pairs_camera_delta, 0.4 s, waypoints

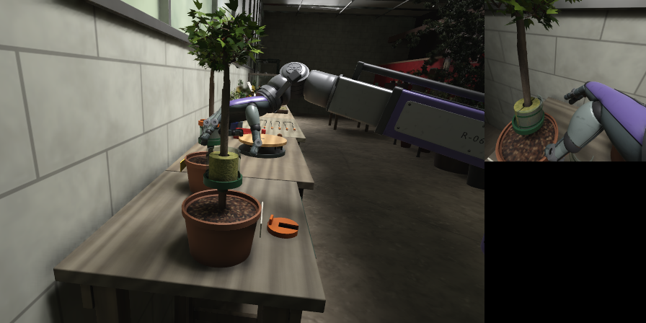R -27 -36 586, -22 93 -30, -97 -24 -4, 90, tips 15 -5 122, 24 100 120, 7 100 123, -8 30 76, -18 31 68. Base. Camera 1180, 5 -96 -29

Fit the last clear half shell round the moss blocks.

position x=+4 y=+19 z=+35 rotation rx=+14.0 ry=-14.3 rz=+17.0 thumb thumb_x=+0 thumb_y=+0 thumb_z=+0 index index_x=+0 index_y=+0 index_z=+0 middle middle_x=+0 middle_y=+0 middle_z=+0 ring ring_x=+0 ring_y=+0 ring_z=+1 little little_x=+0 little_y=+1 little_z=+2 | base forward=+0 left=+0 turn_left=+0.0
